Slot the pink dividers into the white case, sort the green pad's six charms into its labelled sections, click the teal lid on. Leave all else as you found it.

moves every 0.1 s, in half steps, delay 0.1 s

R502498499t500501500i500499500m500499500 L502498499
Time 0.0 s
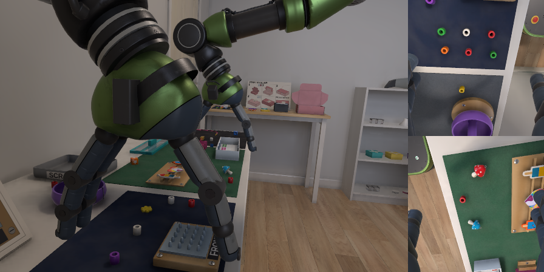C510 R513531410500600500402500522126t500425646i512574647m488574647e575443399 L492531310500600500597500478126t500575645i512426647m488426647e553444294

Rt500509500i500491500m500491500 L506500492503500510500
Rt500512500i500488500m500488500 L512502482504500524500
Rt500511499i500489499m500489499 L525492470507500535500
Rt500510499i500490499m500490499 L541474458508500539500
Rt500511500i500489500m500489500 L551454451508500539500
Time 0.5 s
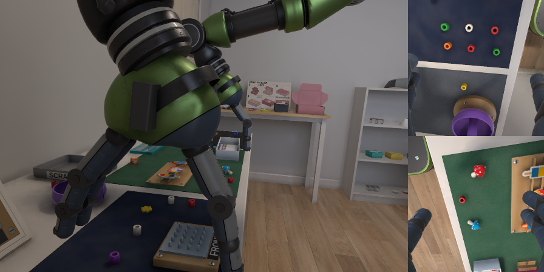C510 R513531410500600500402500522102t500440645i512559647m488559647e575443399 L494530306485599504596516478126t500575645i512426647m488426647e568452290

Rt500512500i500488500m500488500 L555444450507500533500
Rt500512500i500488500m500488500 L551444451507500533500
Rt500512500i500488500m500488500 L547448452507500533500
Rt500512500i500488500m500488500 L542458456507500533500
Rt500512500i500488500m500488500 L539464459506500531500
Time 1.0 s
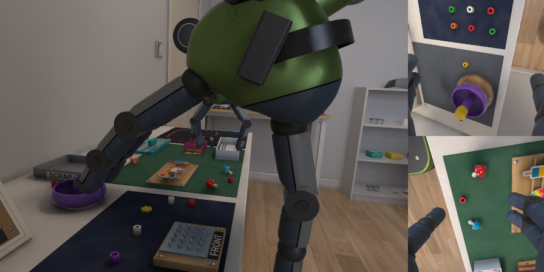C510 R513531409500600500402500522065t500458646i512541647m488541647e574443399 L503519296461592510589540480126t500575645i512426647m488426647e595457283

Rt500512500i500488500m500488500 L529474469504500524500
Rt500512500i500488500m500488500 L518484483502500514500
Rt500512500i500488500m500488500
Rt500512500i500488500m500488500
Rt500511500i500488500m500488500
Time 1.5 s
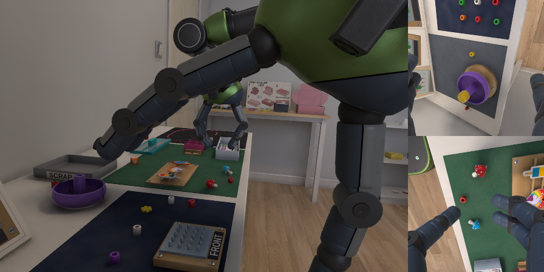C510 R513531409500600500402500522029t500477646i512523647m488523647e574443399 L506516292451587511584550481126t500575645i512426647m488426647e605457282

Rt500509497i500493498m500493498
Rt500503500i500497500m500497500
Rt500507497i500494498m500494498
R506496498t500517493i500486495m500486495 L504498499
R506496500t500503499i500497499m500497499 L506498498
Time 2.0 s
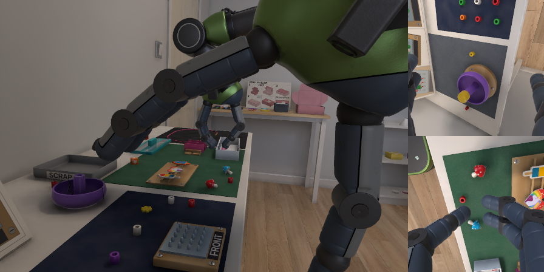C510 R513531409500600500402500522002t500491642i512510644m488510644e575443399 L507516292451587511584550480126t500575645i512426647m488426647e605457282

Rt500509497i500493498m500493498
Rt500490505i500507503m500507503
R502498499
Ri500507503m500507503
hold
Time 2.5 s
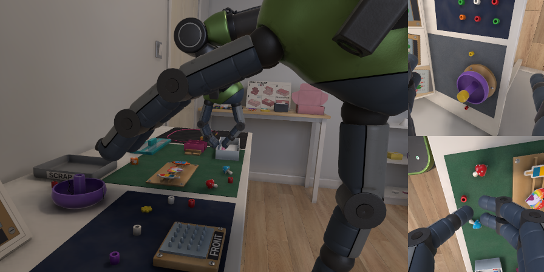C510 R513530409500600500402500522010t500486645i512513646m488513646e575443399 L507516292452587511585550480126t500575645i512426647m488426647e605457282

hold
B506497500
B516491500
B528485501
B538479501
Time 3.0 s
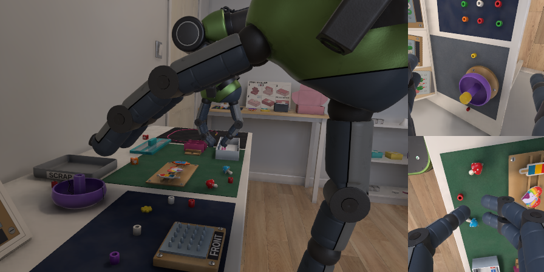C510 R509529413500600501402499522012t500485645i512514647m488514647e570443403 L503515295451586512584550481126t500575645i512426647m488426647e600457287

L492502510 B546475501
B550473501
B551473501
B549473501
B544476501
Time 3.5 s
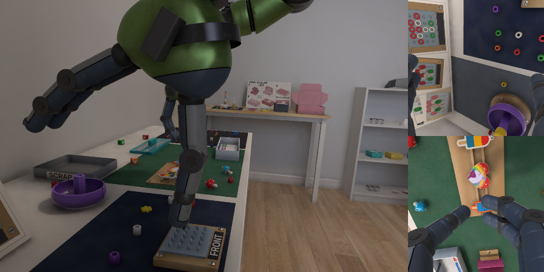C510 R485531433501600500402500521012t500485645i512514647m488514647e548443422 L479516316452587511585549481126t500575645i512426647m488426647e578457306

B536480501
B527486500
B516491500
hold
hold
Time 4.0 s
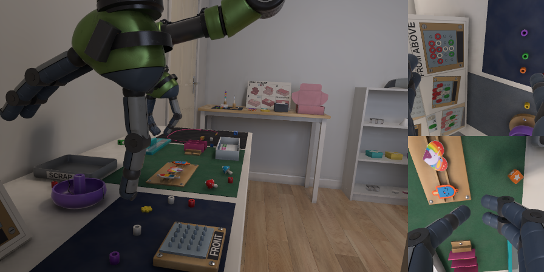C510 R474531442500600500402500521012t500485645i512514647m488514647e538444432 L469516325452587511585549481126t500575645i512426647m488426647e568457315

hold
hold
hold
hold
hold
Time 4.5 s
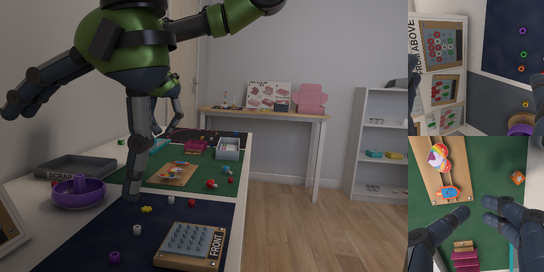C510 R475530441500600500402500521012t500485645i512514647m488514647e537443431 L470516324451587511585550481126t500575645i512426647m488426647e568457315

hold
hold
hold
hold
hold
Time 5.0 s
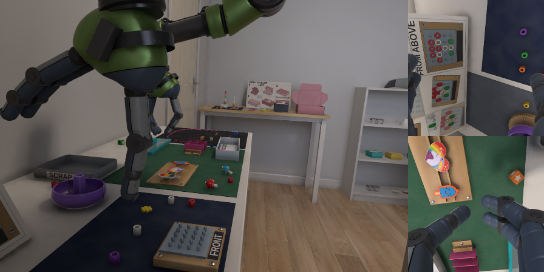C510 R475530441500600500402500521012t500485645i512514647m488514647e538443432 L470516324451587511585550481126t500575645i512426647m488426647e568457315

hold
R505508513501514502500
R511514526502530501500
R520514536503542503500
R525508539503546503500
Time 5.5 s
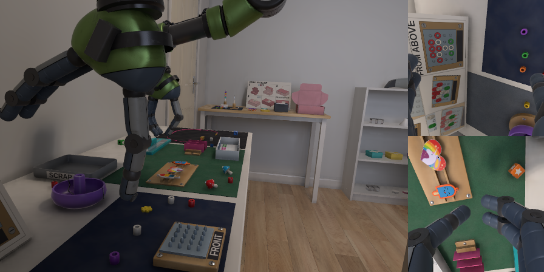C510 R476532445500600501406499534012t500485645i512514647m488514647e539444433 L469516325452587511585550481126t500575645i512426647m488426647e568457315

R530504542502548501500
R531502541502548501500
R530504542502548501500
R527508540502548501500
R525508541502550501500
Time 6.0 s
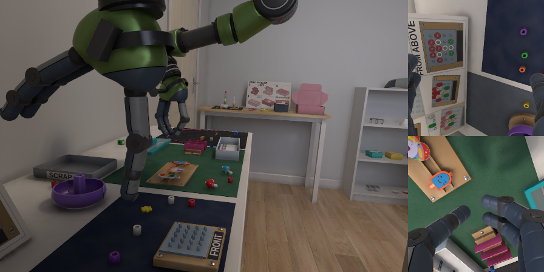C510 R482533454499600503423497564012t500485645i512514647m488514647e546447437 L470516325451587511585550481126t500575645i512426647m488426647e568457315

R525510541502550501500
R525508541503548503500
R525510541503548503500
R527510540505548503500
R525508541504548501500
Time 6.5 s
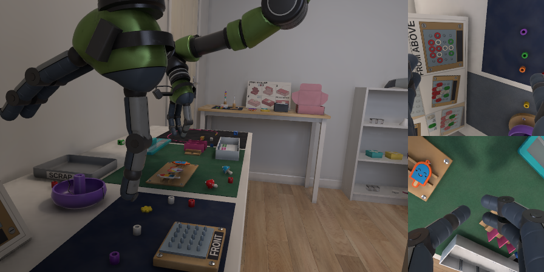C510 R487536462499600506450494587012t500485645i512514647m488514647e552449439 L470516325451587511585550481126t500575645i512426647m488426647e568457315

R527508540502548501500
R525508541503548503500
R525510541503550503500
R525510541503550503500
R523510541504548501500
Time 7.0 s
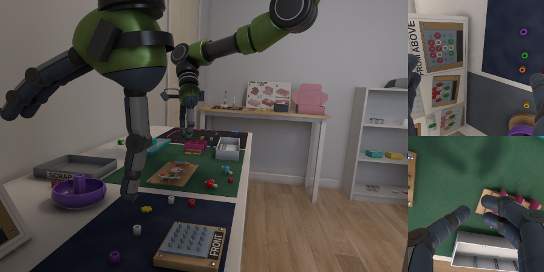C510 R492538471500600508484492598012t500485645i512514647m488514647e558451441 L470516325451587511585550481126t500575645i512426647m488426647e568457315

R523508541504548501500
R525510539502546501500
R524508535503544503500
R517506525502530501500
R509502512502516501500
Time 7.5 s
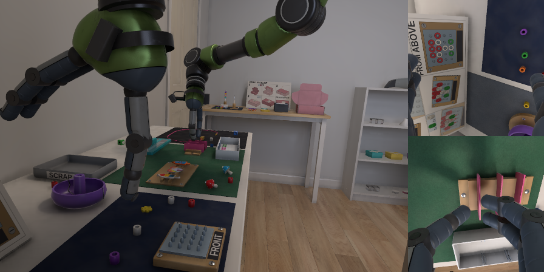C510 R497540479502600510515490598012t500485645i512514647m488514647e563452441 L470516325451587511585550481126t500575645i512426647m488426647e568457315

hold
hold
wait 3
R499498498
hold
hold
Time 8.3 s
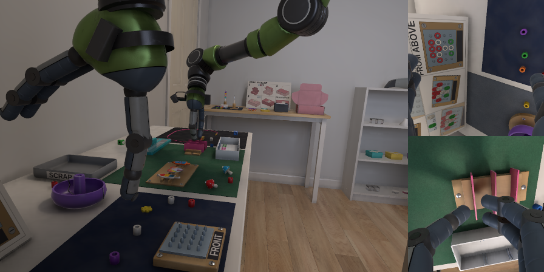C510 R497540479502599510518490598012t500485645i512514647m488514647e563452441 L470516325451587511585550481126t500575645i512426647m488426647e568457315

R498514501
R494530502
R494542502
R498540501
R502528499
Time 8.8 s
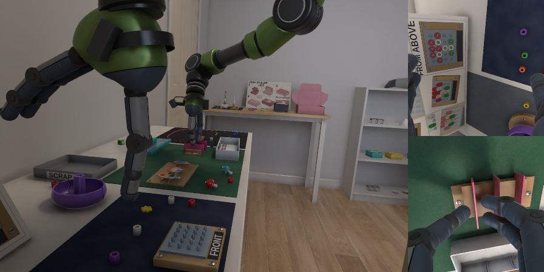C510 R496546480502599510517490598012t500485645i512514647m488514647e559451444 L470516325451587511585550481126t500575645i512426647m488426647e568457315

hold
hold
R501500498
hold
hold
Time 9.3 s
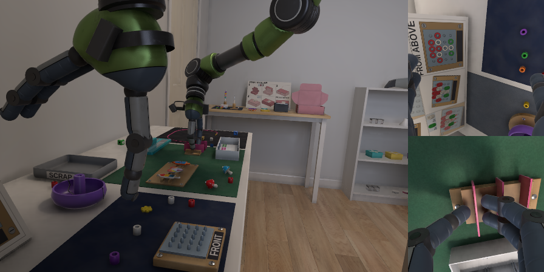C510 R496548479502599510518490598012t500485645i512514647m488514647e559451444 L470516325451587511585550481126t500575645i512426647m488426647e568457315

Rt500505500i500495500m500495500
hold
Rt500505500i500495500m500495500
Rt500505500i500494500m500494500
Rt500505500i500495500m500495500
Rt500505498i500496498m500496498
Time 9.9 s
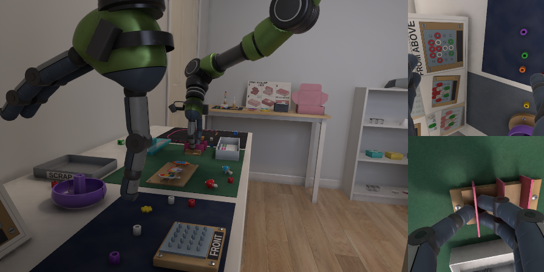C510 R496548480502599510517490598000t500491646i512508647m488508647e559451444 L470516325451587511585550481126t500575645i512426647m488426647e568457315

R502498499t500517490i500487493m500487493
Rt500527482i500479488m500479488
R502488499t500528480i500476486m500476486
R502474499
R501460498t500527482m500476486
